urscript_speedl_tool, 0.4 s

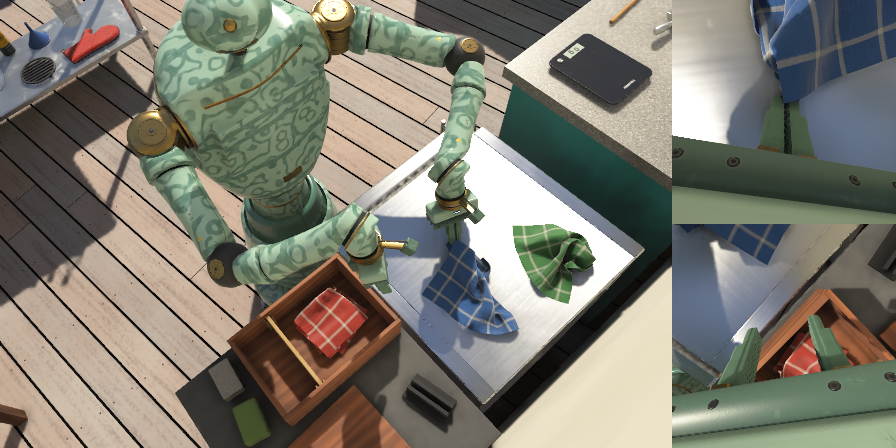R -5 1007 425, 23 97 -3, 9 -5 -99, 50. L 169 1142 573, 11 95 -30, -94 0 -35, 3. Base. Camera 1177, -9 87 48, 99 10 0

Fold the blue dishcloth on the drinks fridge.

speedl(in_tool([0.019, -0.014, 0.010, 0.12, -0.04, -0.53]), a=5) # right
rq_move(139) # right
speedl(in_tool([-0.098, -0.013, -0.036, -0.10, -0.03, 0.32]), a=5) # left
rq_move(255) # left
set_base([0.000, 0.000, 0.000])
